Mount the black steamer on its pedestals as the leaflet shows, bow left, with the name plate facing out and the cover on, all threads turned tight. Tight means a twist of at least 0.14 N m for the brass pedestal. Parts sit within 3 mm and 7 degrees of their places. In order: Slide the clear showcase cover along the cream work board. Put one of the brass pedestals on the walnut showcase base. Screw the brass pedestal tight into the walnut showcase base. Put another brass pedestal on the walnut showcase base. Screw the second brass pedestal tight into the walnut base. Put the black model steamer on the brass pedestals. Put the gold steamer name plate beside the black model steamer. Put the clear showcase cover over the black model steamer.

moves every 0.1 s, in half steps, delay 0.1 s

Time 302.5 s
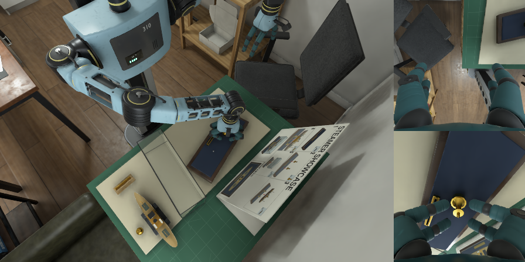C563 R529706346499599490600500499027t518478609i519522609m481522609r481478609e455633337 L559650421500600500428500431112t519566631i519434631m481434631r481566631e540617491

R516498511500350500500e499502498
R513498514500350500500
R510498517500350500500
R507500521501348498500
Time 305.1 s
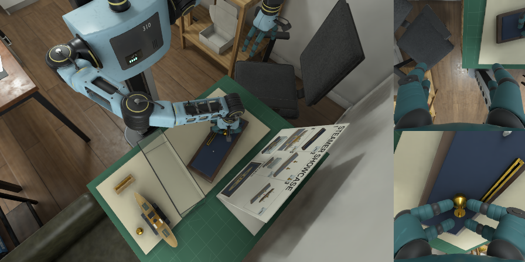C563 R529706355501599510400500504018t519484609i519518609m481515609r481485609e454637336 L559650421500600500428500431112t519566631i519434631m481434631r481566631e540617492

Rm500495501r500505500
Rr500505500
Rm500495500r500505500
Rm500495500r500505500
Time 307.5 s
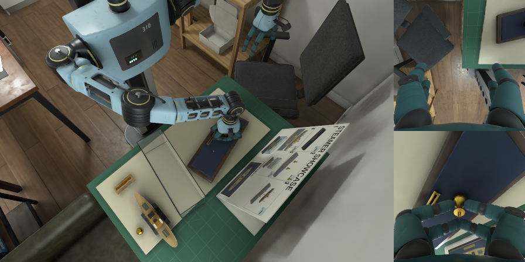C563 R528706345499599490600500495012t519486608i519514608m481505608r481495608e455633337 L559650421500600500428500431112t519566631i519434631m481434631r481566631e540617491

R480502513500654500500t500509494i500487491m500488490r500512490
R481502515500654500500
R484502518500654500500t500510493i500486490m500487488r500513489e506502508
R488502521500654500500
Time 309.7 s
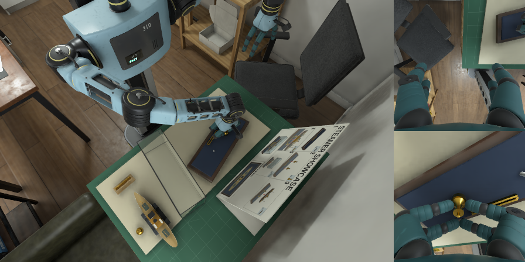C563 R526707354495599509415500447018t519483608i519517608m481508609r481492608e455634337 L559650421500600500428500431112t519566631i519434631m481434631r481566631e540617491

R488496490500400500500t500494501m500512500r500488501
R489496487499376502500t500500501e506498514
R490496483499362502500m500503500e506496514
R492496479499354502500t500502500e509496513
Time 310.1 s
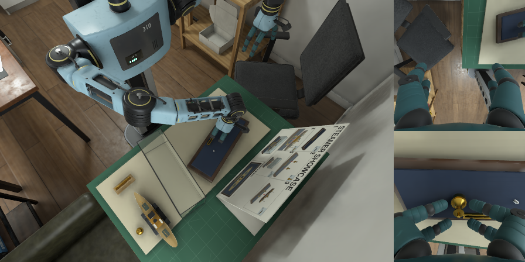C563 R525706352491599504457500410029t519476609i519522609m481521609r481479609e456634337 L559650421500600500428500431112t519566631i519434631m481434631r481566631e540617491

R496496478500352500500e503496505
R500498477500350500500e505496506
R506500479500350500500
R509498482500348500500
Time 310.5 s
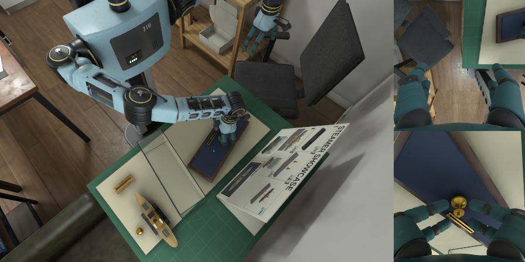C563 R525706348490599496538500407028t519477609i519522609m481522609r481478609e456633338 L559650421500600500428500431112t519566631i519434631m481434631r481566631e540617491

R513500485500348500500
R516498488500348500500e499500498
R517500492500350500500e499496498
R520498497500350500500e500496500
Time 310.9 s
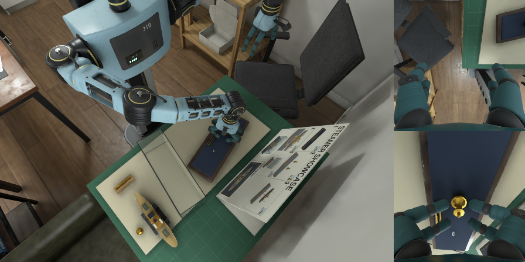C563 R528706346496599490595500468028t519477609i519522609m481522609r481478609e456633338 L559650421500600500428500431112t519566631i519434631m481434631r481566631e540617492

R518498503498350499500
R519498507498350499500
R516500511500350500500
R513498514500350500500e497506495
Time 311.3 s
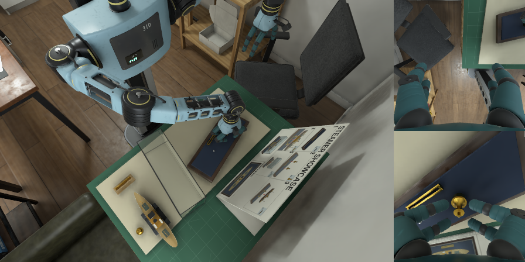C563 R531706346505599491587500550028t519477609i519522609m481522609r481478609e455633337 L559650421500600500428500431112t519566631i519434631m481434631r481566631e540616492

R510498517500348500500e495506494
R507498521500348500500e495508496
R502498523501348498500e501506498
R497500524501350498500
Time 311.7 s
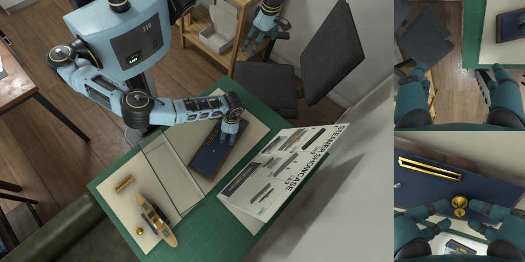C563 R534706349510599498519500598028t519477609i519522609m481522609r481478609e455634336 L559650421500600500428500431112t519566631i519434631m481434631r481566631e540617491

R491498523500350500500
R488500519500350500500
R483500516500350500500
R481500515501350498500e503508505
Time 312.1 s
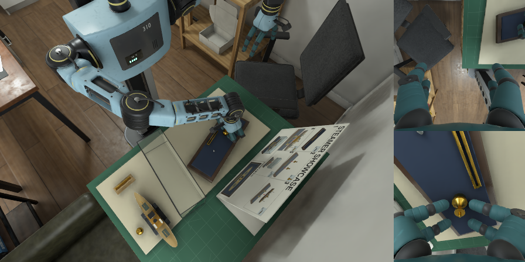C563 R533706353508599506439500580028t519477609i519522609m481522609r481478609e454635335 L559650421500600500428500431112t519566631i519434631m481434631r481566631e540617492

R478500510501360498500e507504506
R481500507501378498500
R484500504500418500500
R491500504500456500500
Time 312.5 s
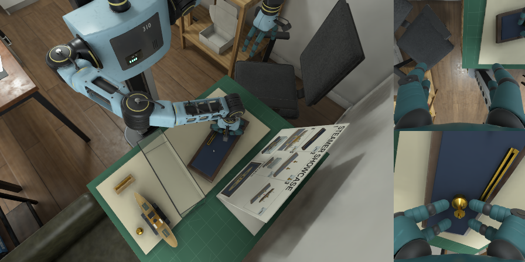C563 R530706355502599510401500516028t519477609i519522609m481522609r481478609e454637336 L559650421500600500428500431112t519566631i519434631m481434631r481566631e540617492

hold
hold
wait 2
Rt500505500i500495500m500495500r500505500
hold
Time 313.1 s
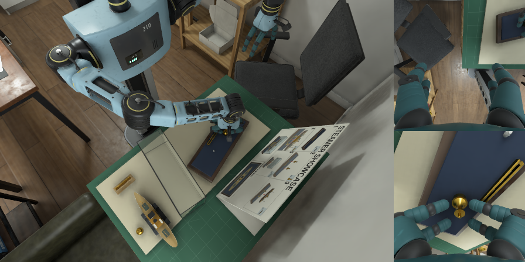C563 R529707355500599511400500504028t519478609i519522609m481522609r481478609e455637336 L559650421500600500428500431112t519566631i519434631m481434631r481566631e540617491

Rt500505500m500495500r500505500
Rt500505500i500495500m500495500r500505500
Rt500505500i500500501m500495500r500505500
Rt500505500i500501500m500495500r500505500
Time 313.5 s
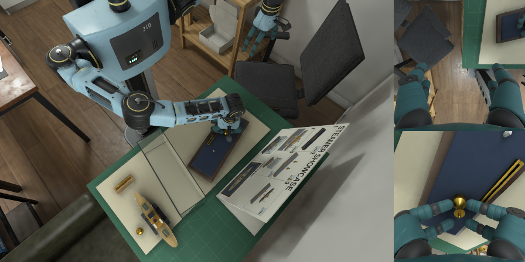C563 R529707355501599511400500504017t519484609i519517609m481516609r481484609e455637336 L559650421500600500428500431112t519566631i519434631m481434631r481566631e540617491

Rt500499500m500495500r500505500
Rm500495500r500505500
Rm500495500r500505500
Rm500495500r500505500
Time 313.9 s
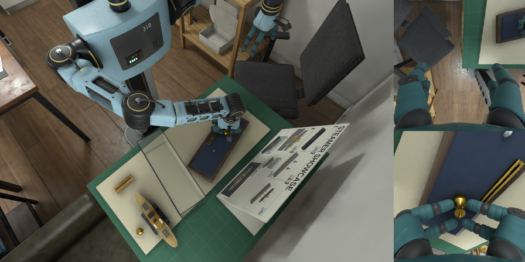C563 R529707355500599510400500504018t519484609i519518609m481510609r481490609e455637336 L559650421500600500428500431112t519566631i519434631m481434631r481566631e540617491

Rm500495500r500505500
Rt500502499i500497499m500498498r500502498
Rt500503498i500496498m500498497r500503497
Rt500504498i500495498m500497497r500503497
R498500499500516500500
R502500499500544500500
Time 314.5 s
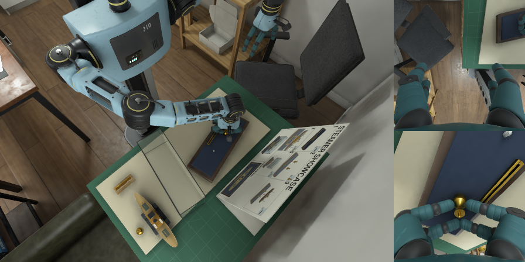C563 R529707355501599510400500504014t519485608i519516608m481507608r481494608e455637336 L559650421500600500428500431112t519566631i519434631m481434631r481566631e540617491

R507500496500580500500t500503499i500496499m500496498r500504498
R512500493500614500500i500496498r500504497e502496501
R514500487501636498500t500504498i500495498m500495497r500505497e499492496
R513500485501648498500i500494497r500506496e502490499
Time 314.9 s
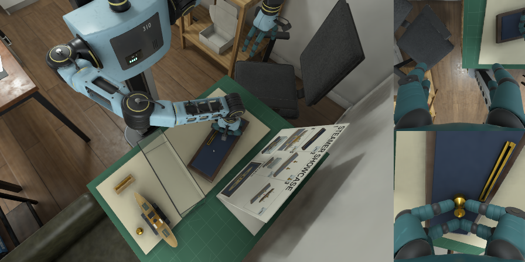C563 R531706355504599509408500539014t519485608i519515608m481506608r481494608e454637336 L559650421500600500428500431112t519566631i519434631m481434631r481566631e540617491

R510500480501652498500t500505497m500494496e499492498
R506502479501654498500i500493496r500507495e505490504
R502502478501654498500t500506497i500492496m500493495
R496502476500654500500
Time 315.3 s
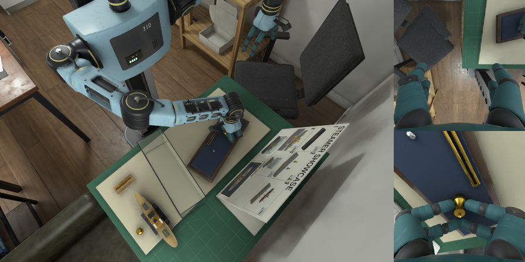C563 R533706352510599503467500595013t519486608i519515608m481506608r481495608e454635335 L559650421500600500428500431112t519566631i519434631m481434631r481566631e540617491

R492502477500654500500t500507496i500491495m500492494r500508494
R487502480500654500500e507496510
R484502483499654498500t500507495i500489493m500491493r500509493e506494508
R481502486499654498500e509492511
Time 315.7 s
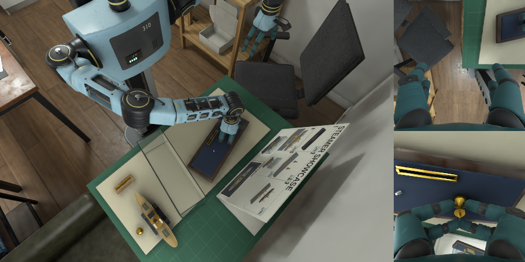C563 R533706348508600495551500586013t519486608i519515608m481506608r481495608e455634336 L559650421500600500428500431112t519566631i519434631m481434631r481566631e540616491

R478502490498654499500t500508495i500488492m500490492r500510492
R477502493500654500500
R476502497500654500500t500509494i500487491m500489491r500511491
R476502504498654499500e507504512
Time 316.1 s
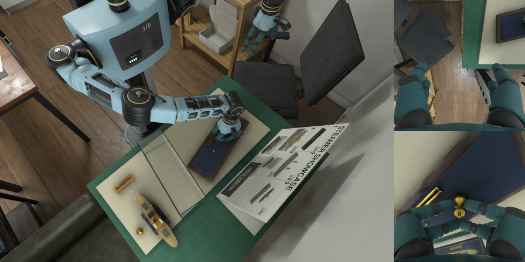C563 R530707346501599490599500517013t519486608i519515608m481505608r481495608e456633337 L559650421500600500428500431112t519566631i519434631m481434631r481566631e540617491

R477502508498654499500t500510493i500486490m500488490r500512489e505502510
R480502511500654500500e507500510
R483502516500654500500
R486502519500654500500t500511492i500485488m500487488r500513488
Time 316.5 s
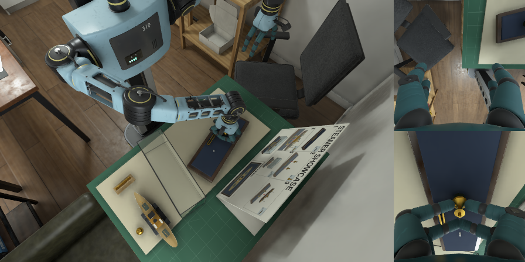C563 R526707347494599492577500436013t519486608i519515608m481505607r481495608e456633338 L559650421500600500428500431112t519566631i519434631m481434631r481566631e540617491

R490502520499654502500
R494502521499654502500i500484487m500486487r500514487
R500502521500654500500e503502503
R505502520500654500500
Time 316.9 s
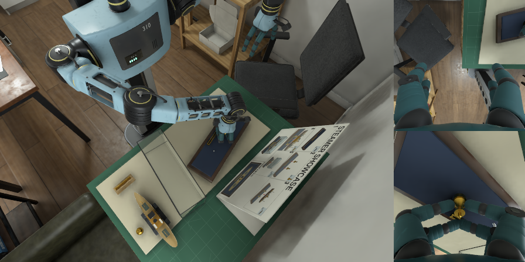C563 R524707350490599500502500400013t519486608i519515608m481505607r481495608e456634338 L559650421500600500428500431112t519566631i519434631m481434631r481566631e540617491

R508502517500644500500
R509502513502628501500
R506502508502596501500
R503502505502556501500
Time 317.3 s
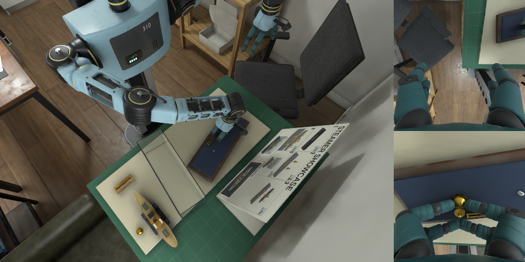C563 R526707354493599507428500430013t519486608i519515608m481505607r481495608e456634338 L559650421500600500428500431112t519566631i519434631m481434631r481566631e540617491

hold
hold
hold
hold
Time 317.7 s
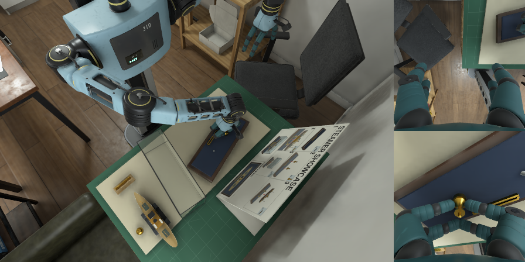C563 R527707354495599509414500450013t519486608i519515608m481505607r481495608e456634337 L559650421500600500428500431112t519566631i519434631m481434631r481566631e540617491

Rt500509494i500487491m500489491r500512491
R496502499500498500500t500503498i500495497m500496497r500504497
R494502498500494500500t500499500i500501500m500501500r500499500
R494500498500488500500t500497500i500503500m500503500r500497500
R492500498500466500500t500494500i500506500m500505499r500495499
R491498495500438500500t500490501i500510502m500514500r500486500e502498507
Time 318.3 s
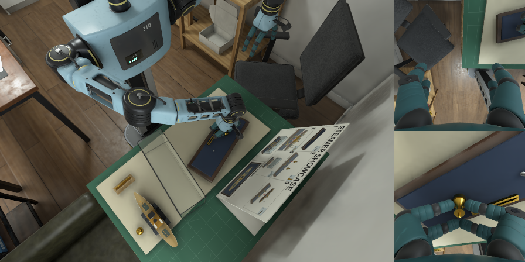C563 R527707354494599509415500448014t519485608i519516608m481507608r481493608e456635337 L559650421500600500428500431112t519566631i519434631m481434631r481566631e540617491

R488496492500406500500t500491501i500506501m500513501r500486501e507494510
R487494488500384500500t500498501i500502501m500511501
R488496482500368500500
R491498481500362500500
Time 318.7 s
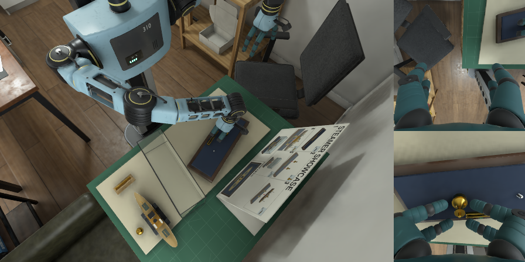C563 R525706353491599506445500416031t519476609i519523609m481519608r481480609e456634338 L559650421500600500428500431112t519566631i519434631m481434631r481566631e540617491

R496498478500358500500
R500498479500358500500e503496505
R504498480500358500500e507494506
R507498481500358500500e501494502
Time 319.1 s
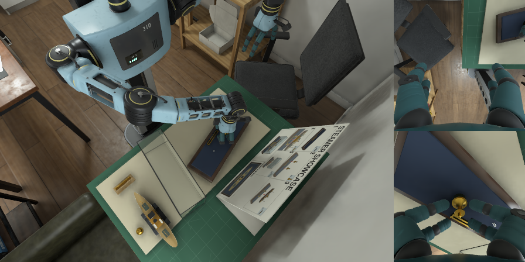C563 R525706349490599498521500402028t519478609i519522609m481522609r481478609e456634338 L559650421500600500428500431112t519566631i519434631m481434631r481566631e540617491

R511498484500356500500e500498500
R512500487500356500500
R515498490499356502500
R518498495498358499500e502498501
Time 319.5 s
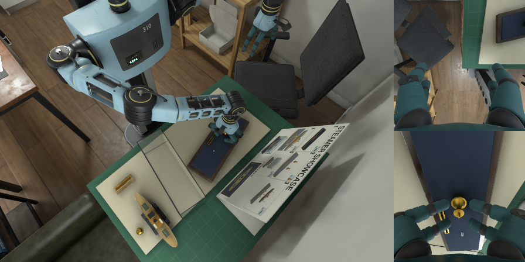C563 R527706347495599492585500448028t519478609i519522609m481522609r481478609e456633338 L559650421500600500428500431112t519566631i519434631m481434631r481566631e540617491

R519498499498358499500e500496500
R518498503500356500500e497498497
R514500508500356500500e499502496
R515500513500356500500
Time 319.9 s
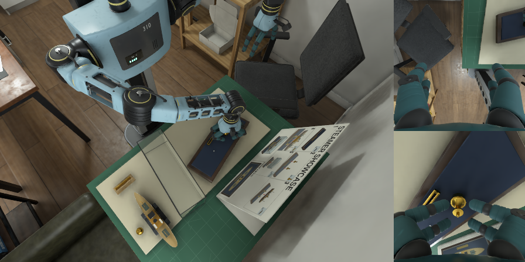C563 R531706346502599490597500525028t519478609i519522609m481522609r481478609e456633337 L559650421500600500428500431112t519566631i519434631m481434631r481566631e540617492

R513498514500358500500
R510498517500358500500
R505500520501356498500
R500500521501358498500e497510495
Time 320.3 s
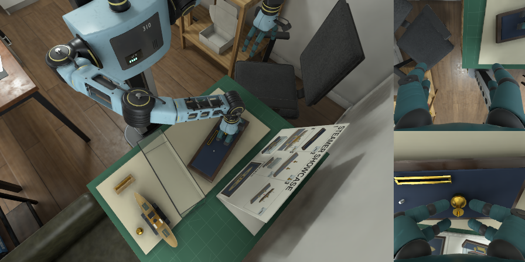C563 R533706348508600495548500588028t519478609i519522609m481522609r481478609e455634336 L559650421500600500428500431112t519566631i519434631m481434631r481566631e540617492

R498500520501368498500e500506500
R495502517500386500500e503506505
R495502511500422500500
hold
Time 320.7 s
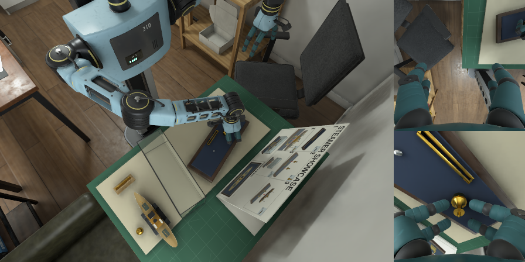C563 R534707352510599503475500597028t519478609i519522609m481522609r481478609e454635336 L559650421500600500428500431112t519566631i519434631m481434631r481566631e540617492

hold
hold
hold
hold
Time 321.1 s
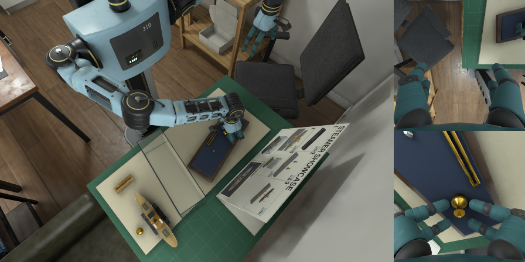C563 R534707352509599504458500591028t519478609i519522609m481522609r481478609e455636336 L559650421500600500428500431112t519566631i519434631m481434631r481566631e540617492

Rt500505500i500495500m500495501r500505500
hold
Rt500505500i500495500r500505500
Rt500505500i500495500m500495500r500505500
Rt500505500i500495500m500495500r500505500
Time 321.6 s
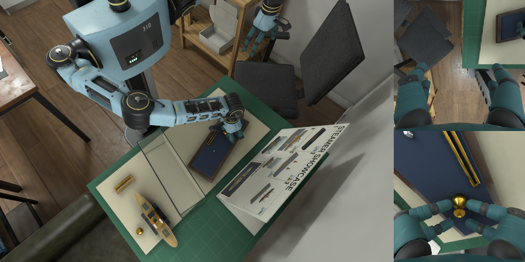C563 R534707352509599504458500591018t519483609i519518609m481517609r481483609e455636336 L559650421500600500428500431112t519566631i519434631m481434631r481566631e540617492

Rt500500499i500501500m500495500r500505500
Ri500501500m500495500r500505500
Rt500499499m500495500r500505500
Rm500495500r500505500
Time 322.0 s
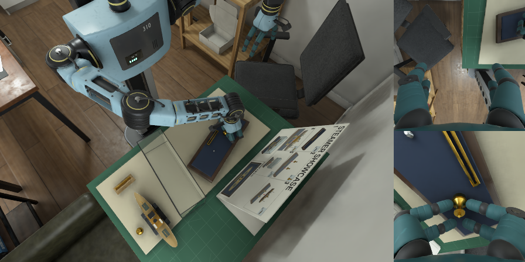C563 R534707352509599504458500591018t519483609i519517609m481512609r481488609e455636336 L559650421500600500428500431112t519566631i519434631m481434631r481566631e540617491

Rm500495500r500505500
Rm500495500r500505500
Rt500502499i500496498m500497498r500503498
R498498499500514500500t500503499i500495497m500497497r500502497
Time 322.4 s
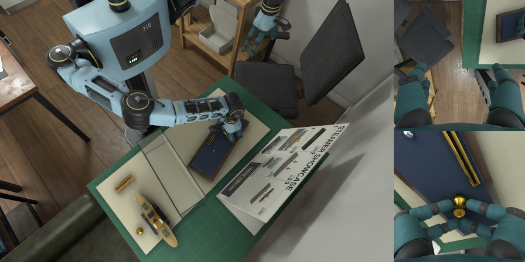C563 R534707352509599504458500591018t519483609i519517609m481507610r481493609e455636336 L559650421500600500428500431112t519566631i519434631m481434631r481566631e540617491

R499498496500540500500i500494498r500503497
R499500489500574500500t500503499i500496498m500497497
R499502483501606498500i500497499
R495502480501628498500t500503499i500496499m500496498r500504498e505490504
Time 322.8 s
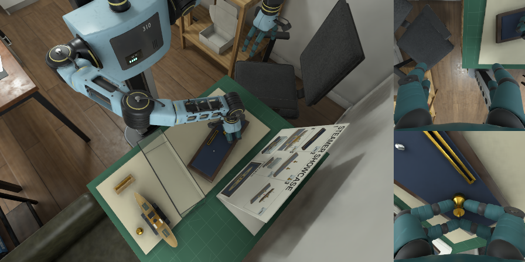C563 R534707351510599502482500598013t519485608i519514608m481506608r481494608e455635336 L559650421500600500428500431112t519566631i519434631m481434631r481566631e540617491

R492502479500640500500i500496498m500496497r500504497
R487504482500646500500i500495498m500495497r500505497
R484504483498646499500t500504498i500494497m500494496r500505496
R481504486498646499500e509498513
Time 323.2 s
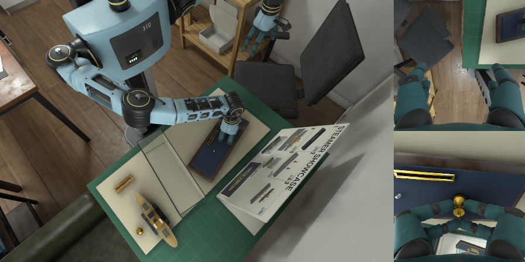C563 R533707348508600495556500583012t519485608i519514608m481506608r481494608e455634336 L559650421500600500428500431112t519566631i519434631m481434631r481566631e540616492

R478504490498646499500t500505497i500493496m500493495r500506495e509498513
R476506495498646499500e505500512
R475506499498646499500t500506497i500492495m500493494r500508495e507504512
R476506504498636499500e504506509
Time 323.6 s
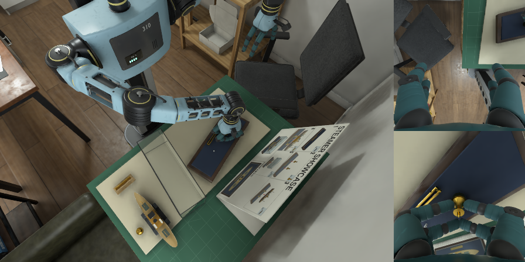C563 R530707345501599490599500515012t519485608i519514608m481505608r481494608e456633338 L559650421500600500428500431112t519566631i519434631m481434631r481566631e540617491

R479506507500620500500t500507496i500491494m500492493r500509493e505502510
R483506508500604500500e502508507
R485506508500590500500i500489494m500491493r500509493e506504508
R488506511498584499500t500508495i500489493m500490492r500510492e504506507
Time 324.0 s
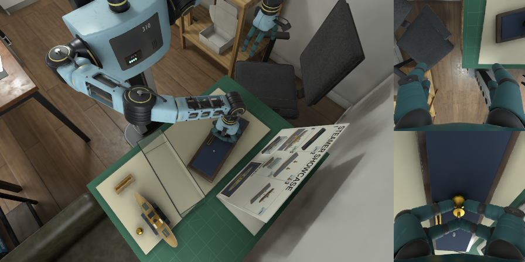C563 R527707346495600492587500451012t519485608i519514608m481505608r481495608e456633338 L559650421500600500428500431112t519566631i519434631m481434631r481566631e540617491

R488506511498580499500
R490506512499580502500i500488492m500489491r500511491
R492506512499580502500
R494506513499580502500t500509494i500487491m500488490r500511490
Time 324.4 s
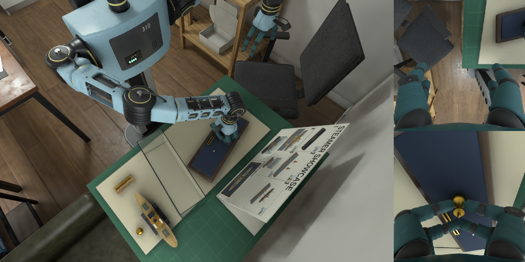C563 R525707347492599495557500418012t519485608i519514608m481505608r481495607e456634338 L559650421500600500428500431112t519566631i519434631m481434631r481566631e540617491

R494506515500580500500
R496506513500576500500t500510494i500486490m500487489r500512489
R497506512499566502500t500510493i500485489m500487488r500513489e505502510
R495506509499550502500t500511493i500483488r500513488
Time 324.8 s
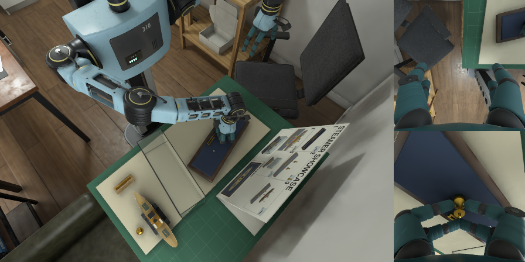C563 R525707350490600499518500402013t519485608i519515608m481505608r481495607e456635338 L559650421500600500428500431112t519566631i519434631m481434631r481566631e540617491

R494506505499530502500i500482487m500486487r500514488
hold
hold
hold
